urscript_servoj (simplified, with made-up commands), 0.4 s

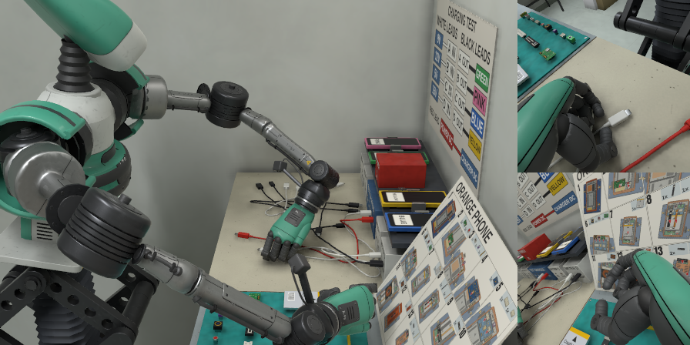R joints 102 55 -133 81 -143 -42 -63, 568 -175 92, -11 92 -36, 98 16 11, 6, tips 17 31 106, 18 62 108, 6 43 74, -10 40 66, -21 39 60. L joints 86 36 -100 78 -57 80 105, 423 121 -4, -29 19 -94, 44 90 5, 7, tips 18 -31 106, 18 -62 107, 6 -43 74, -10 -40 66, -22 -39 60. Torso joints 230. Base. Camera 504 -1185 714, -8 93 -36, 100 8 -2
right: servoj([1.7761, 0.9536, -2.3136, 1.4098, -2.4886, -0.7288, -1.0911])
right: rq_move(238)
right: set_thumb([0.017, 0.031, 0.106])
right: set_index([0.018, 0.062, 0.108])
right: set_middle([0.006, 0.043, 0.074])
right: set_ring([-0.010, 0.040, 0.066])
right: set_little([-0.021, 0.039, 0.060])
left: servoj([1.4955, 0.6247, -1.7442, 1.3693, -1.0035, 1.3990, 1.8403])
left: rq_move(237)
left: set_thumb([0.018, -0.031, 0.106])
left: set_index([0.018, -0.062, 0.107])
left: set_middle([0.006, -0.043, 0.074])
left: set_ring([-0.010, -0.040, 0.066])
left: set_little([-0.022, -0.039, 0.060])
set_torso([0.230])
set_base([0.000, 0.000, 0.0000])

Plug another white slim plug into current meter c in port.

right: set_middle([0.006, 0.043, 0.075])
left: servoj([1.4944, 0.6247, -1.7457, 1.3685, -1.0055, 1.3984, 1.8402])
left: rq_move(255)
left: set_thumb([0.018, -0.036, 0.106])
left: set_index([0.018, -0.057, 0.108])
left: set_little([-0.021, -0.039, 0.059])
set_base([0.000, 0.000, 0.0001])
